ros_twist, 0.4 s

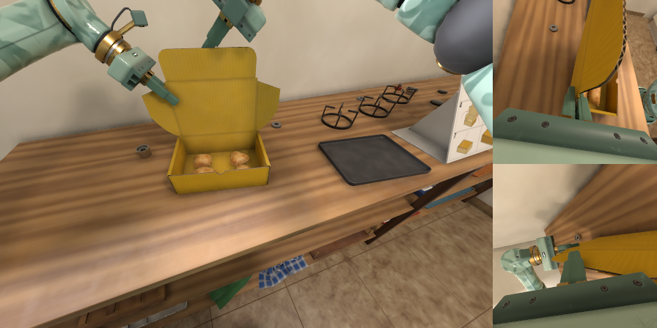R 679 5 295, 24 66 -71, -1 -73 -68, 0. L 676 110 189, -3 -64 -76, -100 1 2, 3. Base. Camera 237 -12 367, 70 -11 -70, -15 -99 0

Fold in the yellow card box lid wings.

right_twist: {linear: {x: -0.090, y: 0.003, z: -0.059}, angular: {x: 0.02, y: 0.27, z: 0.26}}
right_gripper: {position: 0.000}
left_twist: {linear: {x: 0.000, y: 0.000, z: 0.000}, angular: {x: 0.00, y: 0.00, z: 0.00}}
left_gripper: {position: 0.000}
cmd_vel: {linear: {x: 0.000, y: 0.000}, angular: {z: 0.000}}
